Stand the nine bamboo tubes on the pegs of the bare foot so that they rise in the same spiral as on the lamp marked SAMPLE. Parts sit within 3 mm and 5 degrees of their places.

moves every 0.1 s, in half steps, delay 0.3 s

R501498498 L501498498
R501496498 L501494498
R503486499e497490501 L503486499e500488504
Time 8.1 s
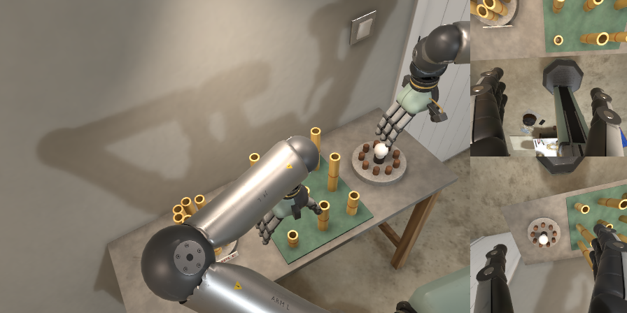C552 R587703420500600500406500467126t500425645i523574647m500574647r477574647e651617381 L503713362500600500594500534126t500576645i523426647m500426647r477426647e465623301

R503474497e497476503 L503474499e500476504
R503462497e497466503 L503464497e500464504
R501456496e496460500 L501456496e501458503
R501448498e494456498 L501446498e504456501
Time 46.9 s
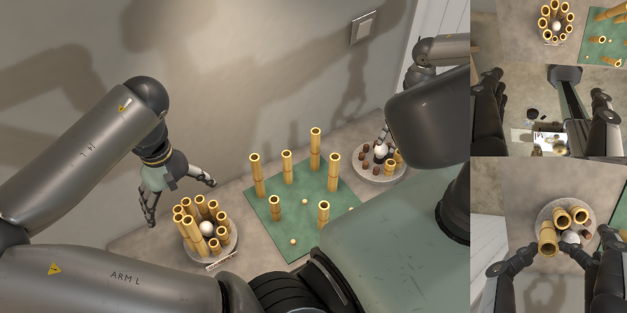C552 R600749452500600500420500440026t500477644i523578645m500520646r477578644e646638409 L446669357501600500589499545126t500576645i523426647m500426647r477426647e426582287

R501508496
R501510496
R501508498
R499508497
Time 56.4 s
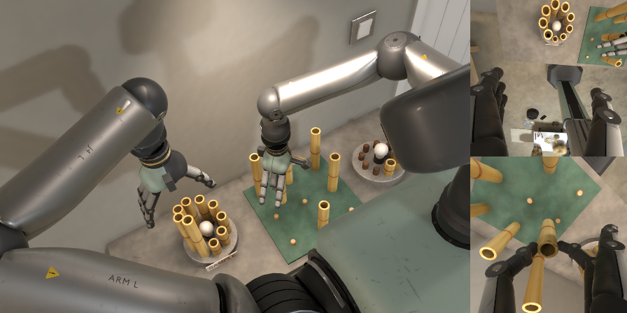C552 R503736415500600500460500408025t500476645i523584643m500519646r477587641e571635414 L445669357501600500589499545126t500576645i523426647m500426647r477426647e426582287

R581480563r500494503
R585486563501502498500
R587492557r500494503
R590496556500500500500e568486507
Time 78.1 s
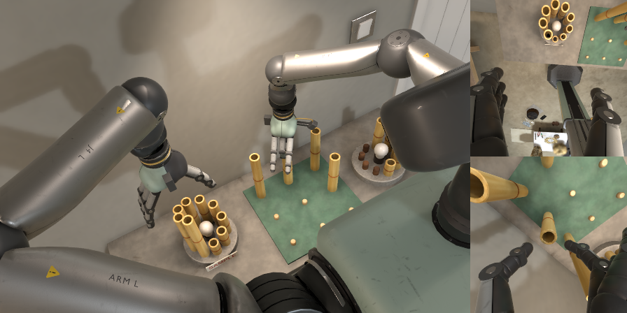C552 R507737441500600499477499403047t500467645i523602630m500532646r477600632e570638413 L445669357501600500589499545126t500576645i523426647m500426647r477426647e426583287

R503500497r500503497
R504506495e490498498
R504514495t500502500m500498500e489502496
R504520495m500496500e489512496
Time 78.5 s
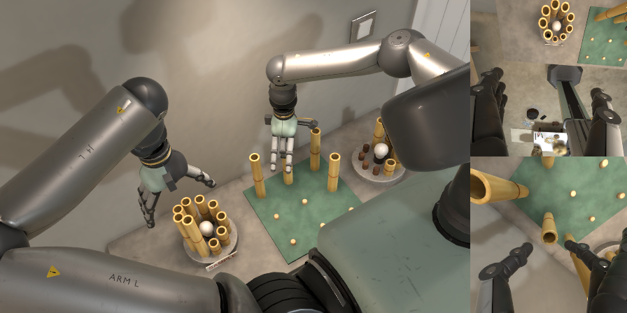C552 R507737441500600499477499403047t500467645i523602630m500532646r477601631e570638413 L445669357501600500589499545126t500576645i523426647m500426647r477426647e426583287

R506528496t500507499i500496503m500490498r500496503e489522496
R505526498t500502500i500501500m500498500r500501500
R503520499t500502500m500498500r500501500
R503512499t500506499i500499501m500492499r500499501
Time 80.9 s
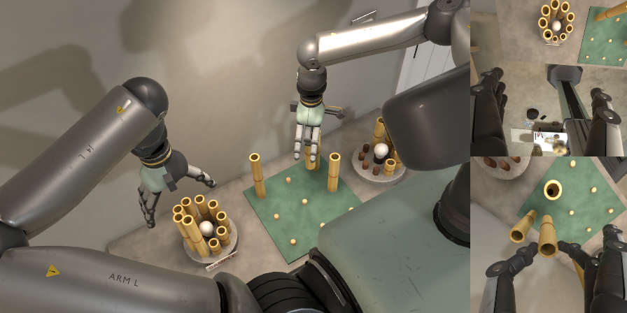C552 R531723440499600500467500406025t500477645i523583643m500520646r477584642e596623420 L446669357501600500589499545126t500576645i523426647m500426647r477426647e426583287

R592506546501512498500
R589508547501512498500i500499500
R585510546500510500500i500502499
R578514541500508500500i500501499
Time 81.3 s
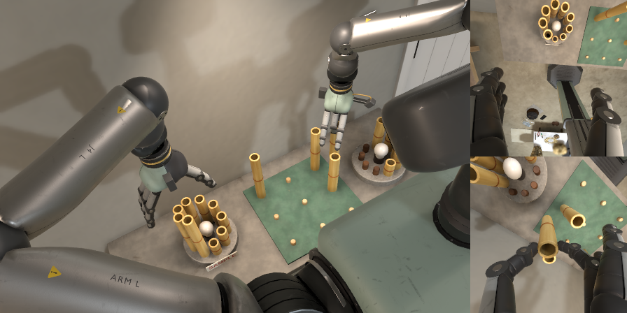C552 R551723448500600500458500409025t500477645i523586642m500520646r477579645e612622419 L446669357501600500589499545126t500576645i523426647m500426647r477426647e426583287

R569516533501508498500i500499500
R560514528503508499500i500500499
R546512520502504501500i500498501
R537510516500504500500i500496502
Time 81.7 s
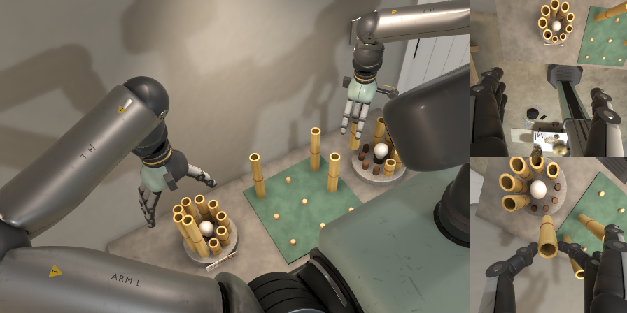C552 R569727458500600500452500412025t500477645i523585642m500520646r477578645e622624418 L446669357501600500589499545126t500576645i523426647m500426647r477426647e426583287

R528506511
R517502506
R508502501
Ri500498501
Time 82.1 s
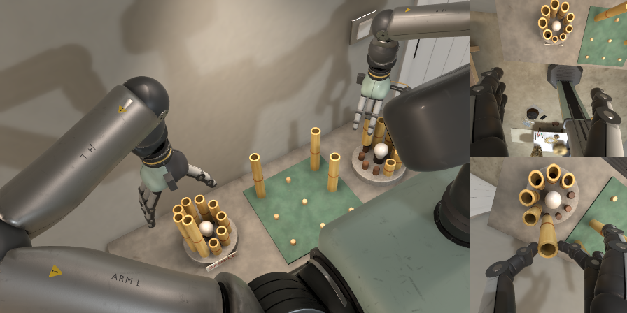C552 R577729462500600500449500414025t500477645i523581644m500520646r477578645e627626417 L446669357501600500589499545126t500576645i523426647m500426647r477426647e426583287

hold
hold
hold
hold
R498498495
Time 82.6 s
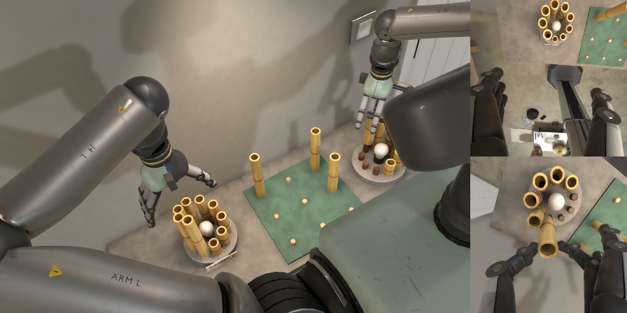C552 R578730463500600500449500414025t500477645i523579645m500520646r477578645e627626417 L446669357501600500589499545126t500576645i523426647m500426647r477426647e426583287

hold
hold
hold
R500498496
R498500493
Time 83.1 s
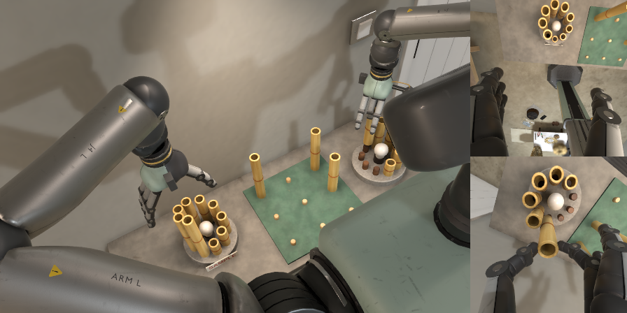C552 R578730462501600500449500414025t500477645i523579645m500520646r477578645e627626417 L446669357501600500589499545126t500576645i523426647m500426647r477426647e426583287

R499502491
R500504489
R501504492
R500506494
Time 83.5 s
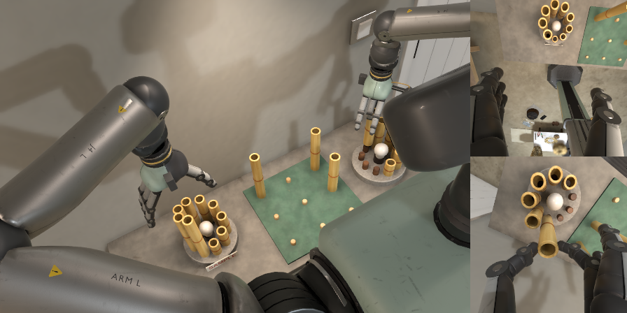C552 R577730461501600500449500414025t500477645i523579645m500520646r477578645e627626417 L446669357501600500589499545126t500576645i523426647m500426647r477426647e426583287

R500506496
R501508498
R501508498
R501508498
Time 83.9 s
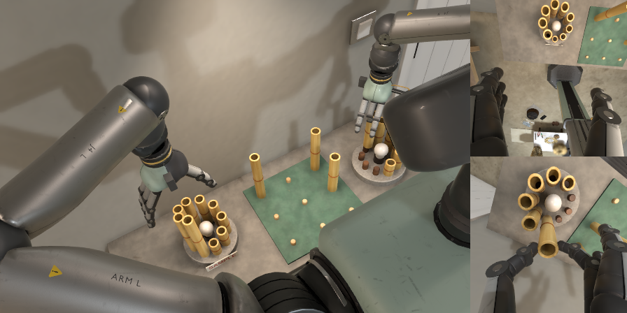C552 R577732460501600500449500414025t500477645i523579645m500520646r477578645e627627417 L446669357501600500589499545126t500576645i523426647m500426647r477426647e426583287

R501508498
R501508498
R501508496
R501508496
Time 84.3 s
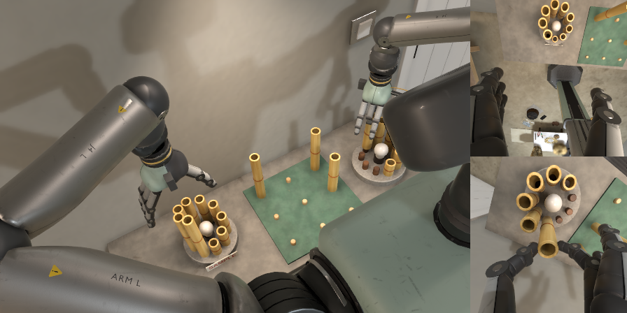C552 R577734461500600500449500414025t500477645i523579645m500520646r477578645e627628417 L446669357501600500589499545126t500576645i523426647m500426647r477426647e426583287

R501508496
R499508497
R499508497
R501508498
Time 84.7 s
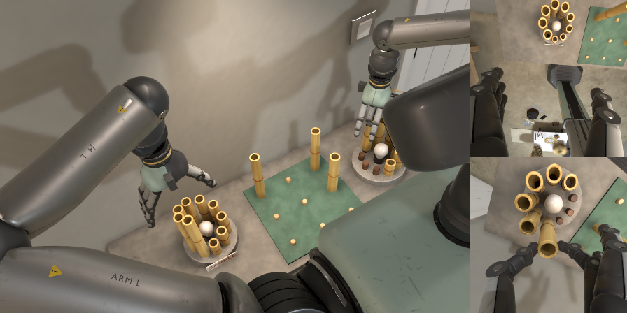C552 R577736460501600500449500414025t500477645i523579645m500520646r477578645e626630417 L446669357501600500589499545126t500576645i523426647m500426647r477426647e426583287

R501508498
R501508496
R501506496
R501504498
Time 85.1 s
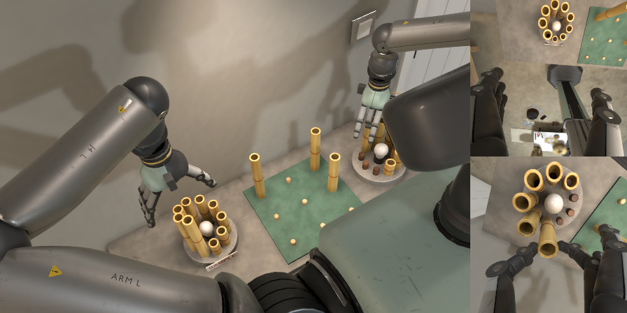C552 R577739461501600500449500414025t500477645i523579645m500520646r477578645e626631417 L446669357501600500589499545126t500576645i523426647m500426647r477426647e426583287

R501502498
hold
hold
R501502498t500508498m500487496
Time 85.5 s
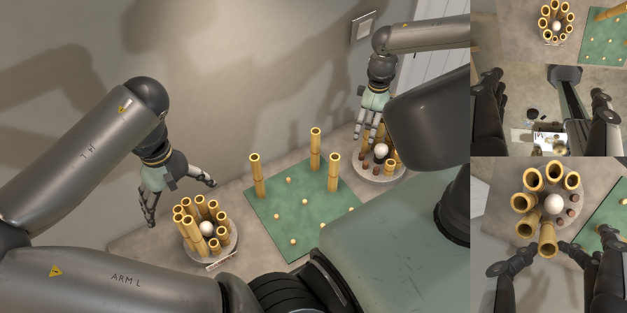C552 R577740461501600500449500414025t500477645i523579645m500520646r477578645e625632418 L446669357501600500589499545126t500576645i523426647m500426647r477426647e426583287

Rt500501500m500499500
R501502496t500499500m500501500
hold
Rt500499500m500500499
R501498498t500499500m500501500
Rt500495500m500504500
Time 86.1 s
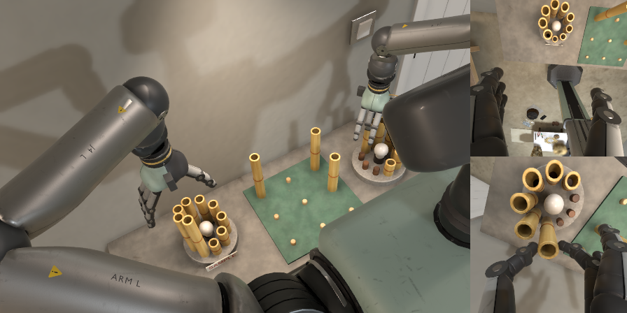C552 R577741460501600500449500414029t500475645i523579645m500522647r477578645e625632418 L446669357501600500589499545126t500576645i523426647m500426647r477426647e426583287

Rm500504500
Rt500497500i500504498m500504500r500505498
R501496498t500500499i500513492m500502500r500513493
R501486498t500497500i500514492m500504500r500516491
R501472496t500495500i500513491m500506500r500513491
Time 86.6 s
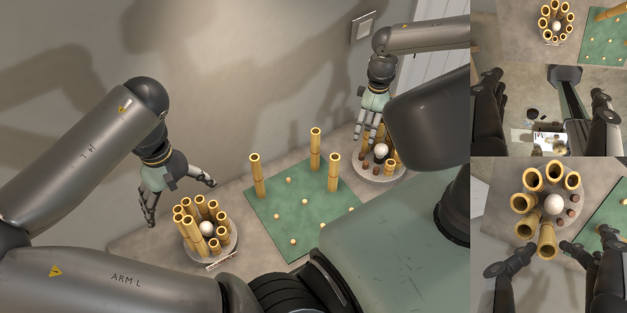C552 R577741460501600500449500414036t500471645i523579645m500525647r477578645e625632418 L446669357501600500589499545126t500576645i523426647m500426647r477426647e426583287

R497454492i500512491r500512491
R490442487t500497500i500509493r500509493
R472438472500498500500i500507495r500507495e498464499
R458448454500496500500
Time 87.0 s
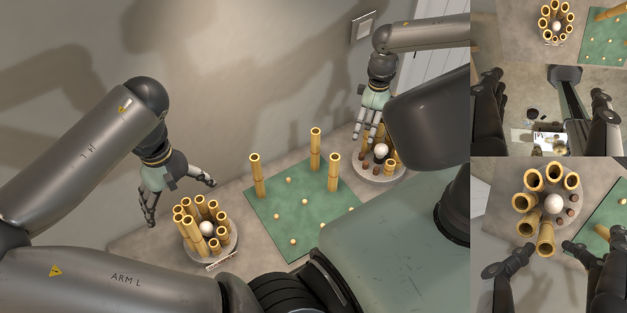C552 R577737460501600500449500414044t500468645i523594636m500530647r477594636e627629417 L446669357501600500589499545126t500576645i523426647m500426647r477426647e426583287

R441464441500496500500i500501499r500501499
R432482433500494500500
R430502432500492500500
R429514434497492501500i500502498r500502498
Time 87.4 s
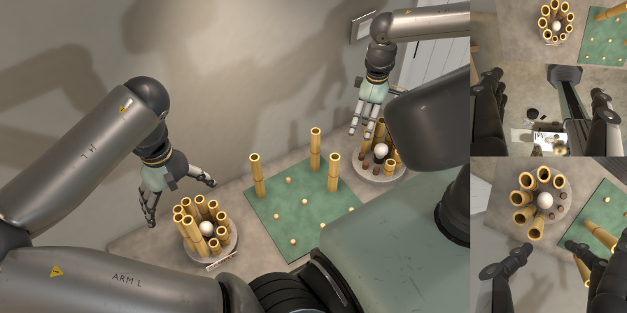C552 R570725453500600501451501413048t500467645i523602630m500532647r477602630e626623417 L446669357501600500589499545126t500576645i523426647m500426647r477426647e426583287

R436522439497492501500
R445524449500494500500e451510509
R455524455500494500500i500503497
R464520465
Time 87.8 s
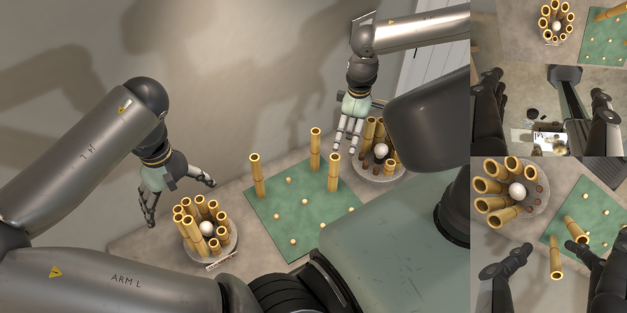C552 R554726439500600500456500410048t500467645i523601631m500532647r477601631e617625419 L446669357501600500589499545126t500576645i523426647m500426647r477426647e426583287

R477512476499496502500
R487508484
R495504492
hold
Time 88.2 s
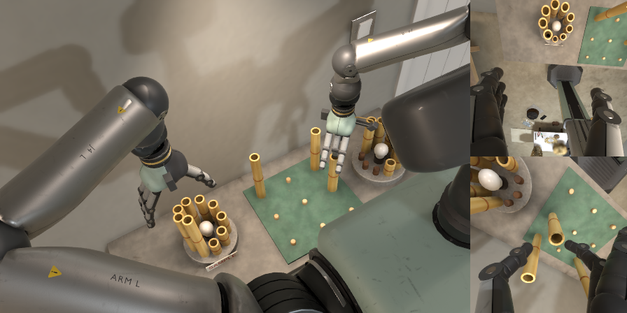C552 R544731431500600500459500409048t500467645i523601631m500532647r477601631e610628420 L445669357501600500589499545126t500576645i523426647m500426647r477426647e426583287

hold
hold
hold
R504498501
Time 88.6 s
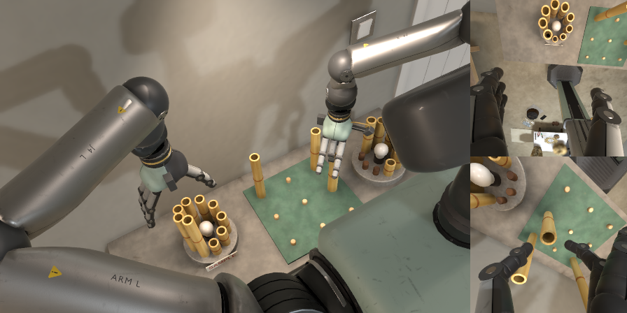C552 R543732430500600500460500408048t500467645i523601631m500532647r477601631e609628420 L446669357501600500589499545126t500576645i523426647m500426647r477426647e426583287

hold
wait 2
R503506497
R502514494t500502500i500502498m500498500r500502498
R502524494m500496500
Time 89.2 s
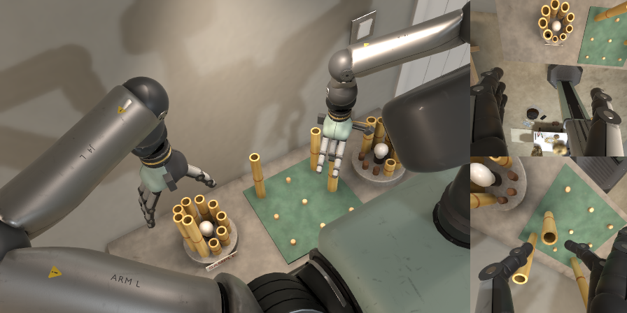C552 R543732430500600500460500408048t500467645i523601631m500532647r477601631e609628420 L446669357501600500589499545126t500576645i523426647m500426647r477426647e426583287

R503528497t500507499i500499500m500489498r500499500
R503528497t500502500i500503498m500498500r500502498
R501522498t500502500m500498500
R501512498t500507499i500503498m500491498r500503498
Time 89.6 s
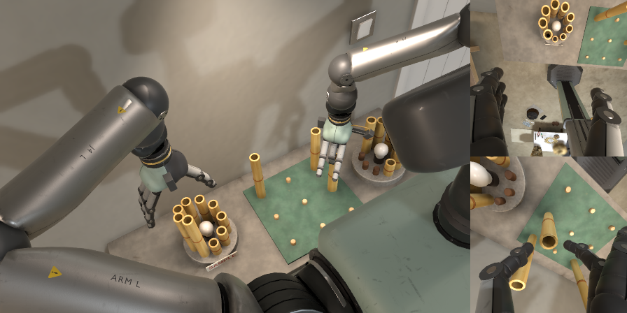C552 R544737429500600500460500408041t500469645i523599632m500528646r477600632e608631420 L446669357501600500589499545126t500576645i523426647m500426647r477426647e426583287

R501504498t500503500i500503497m500498500r500504496
Rt500504501m500497501
R501500498t500504501m500498502
R501500498
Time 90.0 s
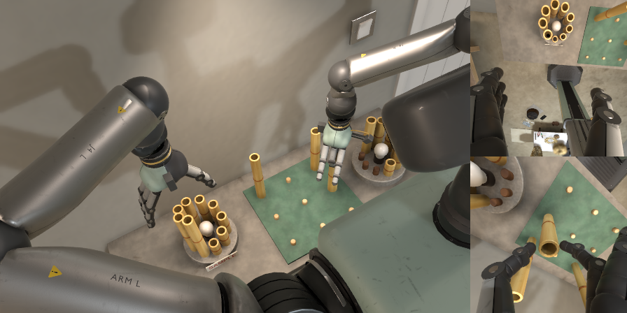C552 R543741429500600500460500408030t500473644i523601631m500521645r477600631e608633420 L446669357501600500589499545126t500576645i523426647m500426647r477426647e426583287

Rt500505500m500498500
Rt500506498i500499501m500490496r500499501
Rt500512496i500495505m500481492r500496504
R503496499t500516493i500494505m500473488r500494505
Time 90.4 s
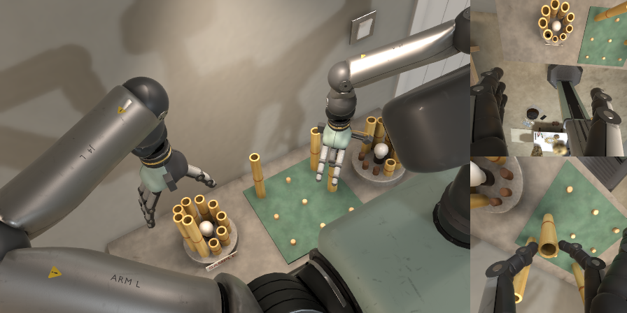C552 R543741429500600500460500408028t500476645i523602629m500522647r477602629e608633420 L446669357501600500589499545126t500576645i523426647m500426647r477426647e426583287

R503484499i500494505m500475489r500494505
R503468499t500517493i500494505m500474489r500494505
R509448504500496500500t500516494i500493505r500494505e511466500
R517434511500492500500i500493505r500493505
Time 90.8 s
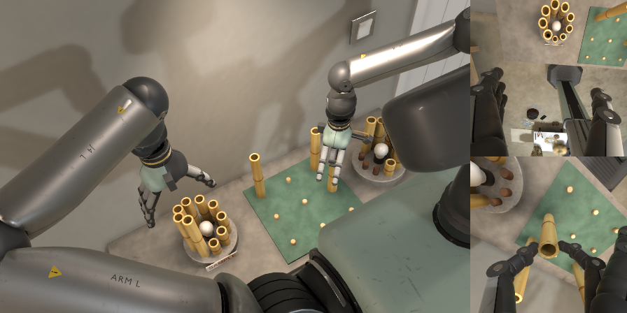C552 R543740429500600500460500408025t500478644i523597634m500520646r477597633e608633420 L446669357501600500589499545126t500576645i523426647m500426647r477426647e426583287

R535434526500482500500i500494504r500493505
R552444537500474500500i500494504
R562460550500468500500r500496503
R563476552500466500500
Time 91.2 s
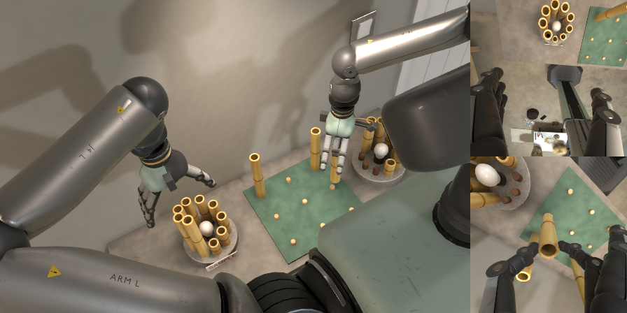C552 R547727432499600500467500406025t500478644i523590639m500520646r477590639e613625420 L445669357501600500589499545126t500576645i523426647m500426647r477426647e426583287

R560492549501468498500r500500499
R557502546503468499500e522490493
R547506540502472501500
R539508532500476500500
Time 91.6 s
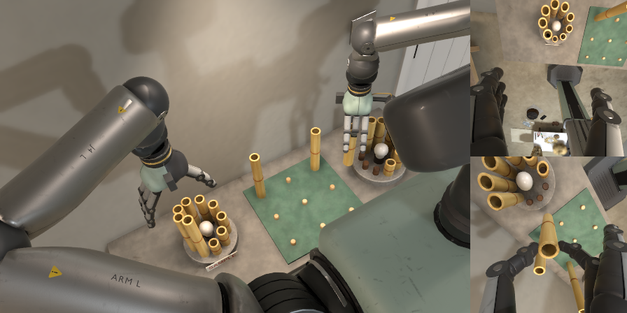C552 R561722444500600500491500400025t500478644i523585642m500520646r477587641e623621417 L446669357501600500589499545126t500576645i523426647m500426647r477426647e426583287

R531508525501480498500
R525508518503486499500
R518506514502490501500
R512502507500494500500
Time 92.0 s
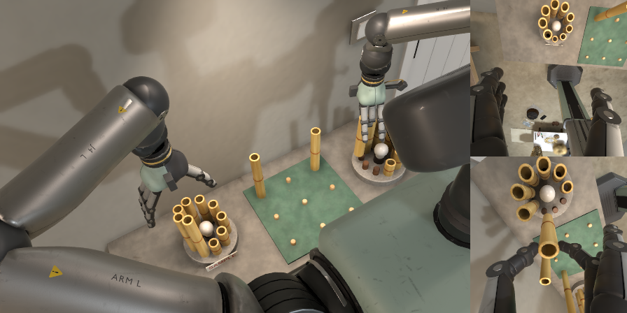C552 R569724452500600500510500401025t500478644i523585642m500520646r477584643e626620416 L446669357501600500589499545126t500576645i523426647m500426647r477426647e426583287

R506500502500496500500
hold
hold
hold
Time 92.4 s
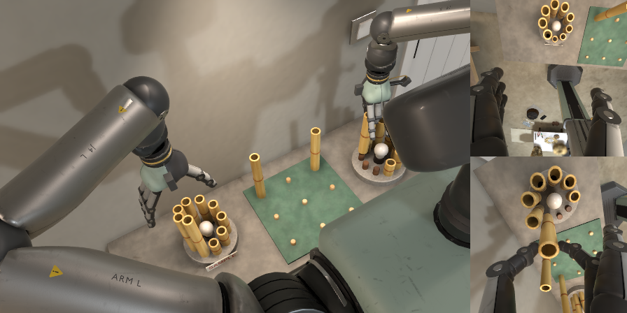C552 R572725454500600500516500401025t500478644i523585642m500520646r477583643e628621416 L446669357501600500589499545126t500576645i523426647m500426647r477426647e426583287

hold
hold
R500498496
hold
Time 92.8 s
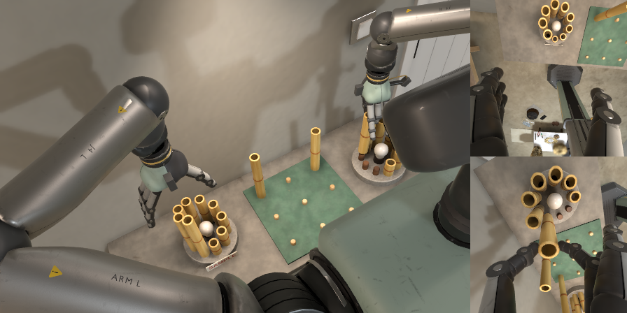C552 R572725454500600500516500401025t500478644i523585642m500520646r477583643e628621416 L446669357501600500589499545126t500576645i523426647m500426647r477426647e426583287

hold
hold
R500500496
R500502496
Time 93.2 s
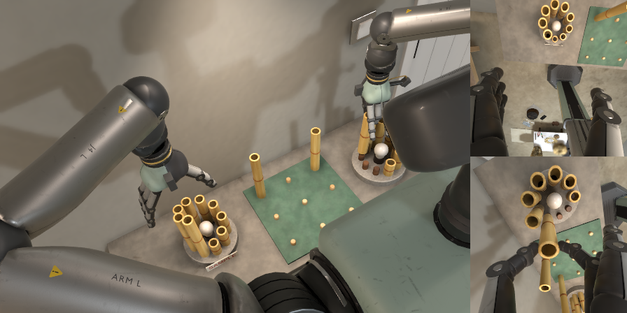C552 R572725454500600500516500401025t500478644i523585642m500520646r477583643e628621416 L446669357501600500589499545126t500576645i523426647m500426647r477426647e426583287

R500506494
R500508494
R500510496
R499508497
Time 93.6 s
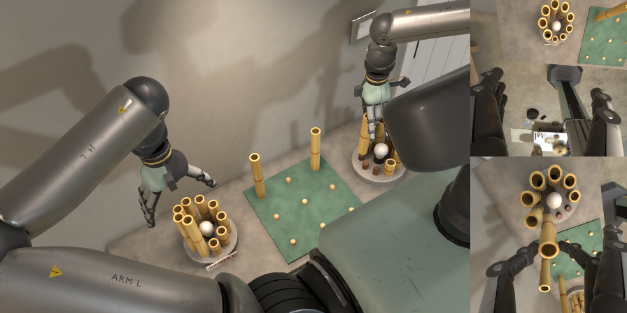C552 R572726453500600500516500401025t500478644i523585642m500520646r477583643e627621416 L446669357501600500589499545126t500576645i523426647m500426647r477426647e426583287

R501508498
R501508498
R501508496
R501508496
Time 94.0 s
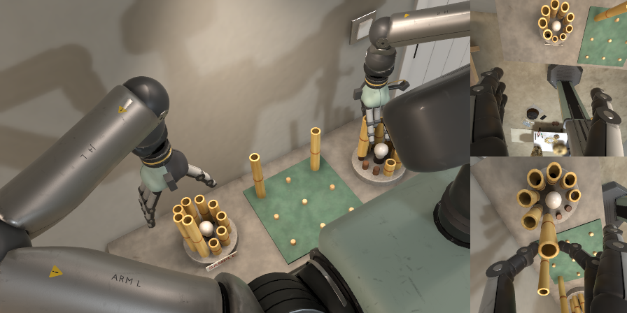C552 R571728453500600500516500401025t500478644i523585642m500520646r477583643e627623417 L446669357501600500589499545126t500576645i523426647m500426647r477426647e426583287

R501508498
R501508498
R501508498
R501508498
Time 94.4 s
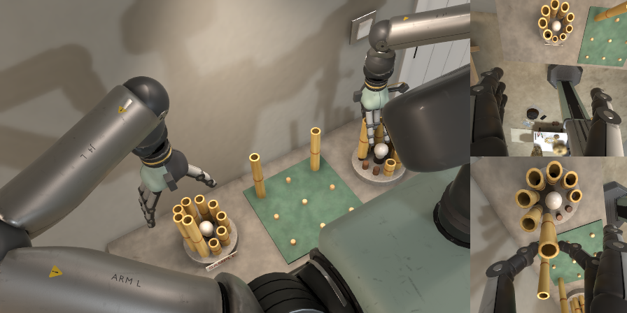C552 R572731453500600500516500401025t500478644i523585642m500520646r477583643e627624417 L446669357501600500589499545126t500576645i523426647m500426647r477426647e426583287

R501508496
R501508496
R501508496
R501508498
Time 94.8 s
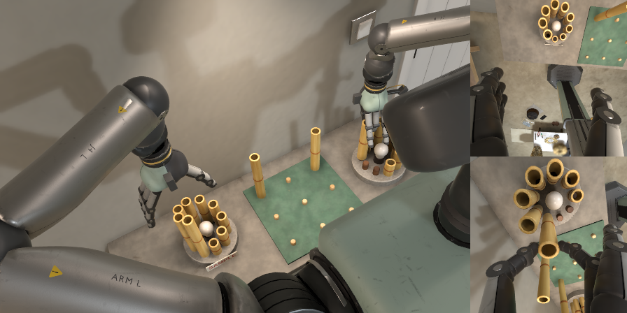C552 R571733453500600500516500401025t500478644i523585642m500520646r477583643e626625417 L446669357501600500589499545126t500576645i523426647m500426647r477426647e426583287

R501508498
R501506498
R501502498
hold
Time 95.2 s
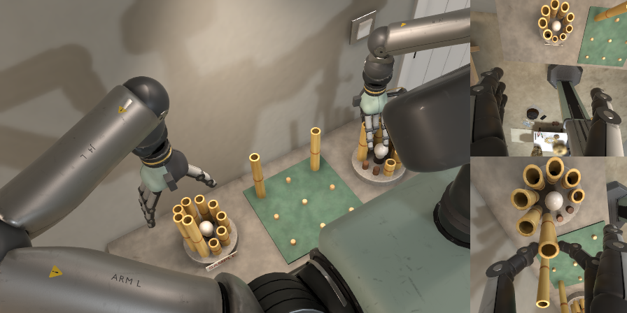C552 R572735453500600500516500401025t500478644i523585642m500520646r477583643e626626417 L446669357501600500589499545126t500576645i523426647m500426647r477426647e426583287

hold
R501502498t500509497m500485495r500503498
R501504498t500501500m500498500r500501500
Rt500499500m500501500
hold
Rt500499500
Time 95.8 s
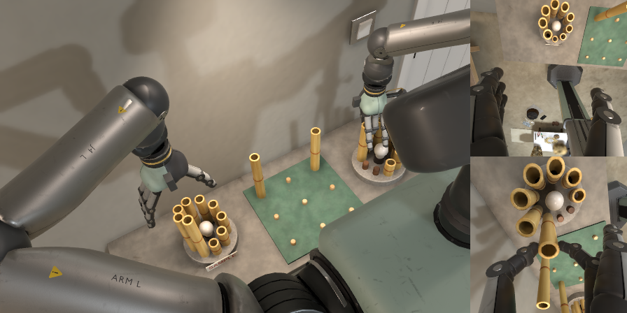C552 R571736453500600500516500401026t500477644i523585642m500521646r477583644e625626417 L446669357501600500589499545126t500576645i523426647m500426647r477426647e426583287

Rm500500499r500499501
Rt500496500i500503498m500504500r500503498
Rt500495500m500505500
Rt500496500i500504498m500504500r500504497
R501492498i500508494r500510493
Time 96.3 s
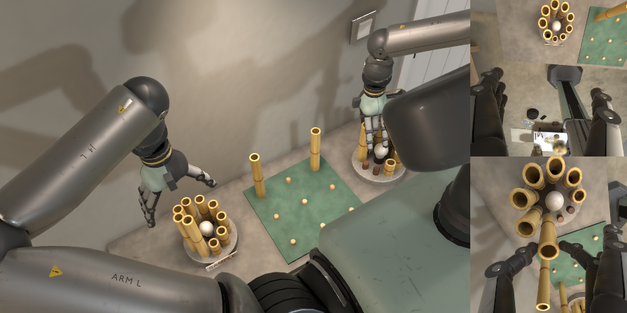C552 R571736453500600500516500401031t500475645i523585642m500523646r477584643e625627417 L446669357501600500589499545126t500576645i523426647m500426647r477426647e426583287

R503480499t500496500i500509493m500504500r500515489
R499464497500502500500t500495500i500509493m500505500r500514490
R491446496500504500500i500509493r500510493
R474438496500508500500r500505496e482470502
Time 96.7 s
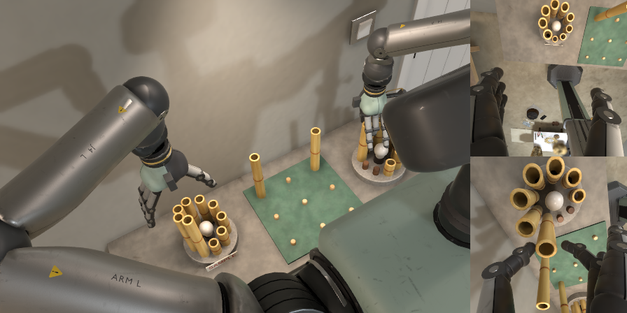C552 R572734453500600500516500401039t500471645i523593637m500528646r477588641e626626417 L446669357501600500589499545126t500576645i523426647m500426647r477426647e426583287

R448442497500516500500i500504497r500508493e454472508
R423460498500524500500i500502498r500505495
R406484498498528499500r500506495
R398502497498528499500
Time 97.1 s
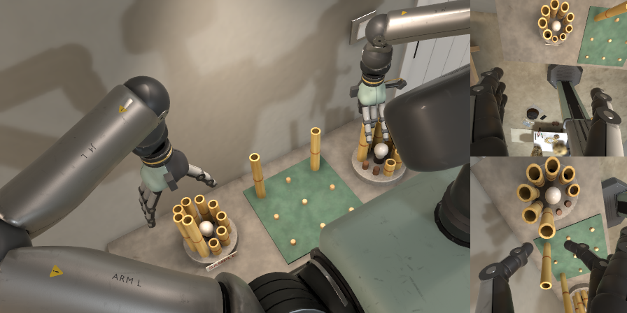C552 R565722453500600500509501400047t500467645i523602630m500532646r477597634e623620417 L446669357501600500589499545126t500576645i523426647m500426647r477426647e426583287

R407516496500526500500i500503497
R422524498502522501500
R435524496502518501500
R454518497500512500500
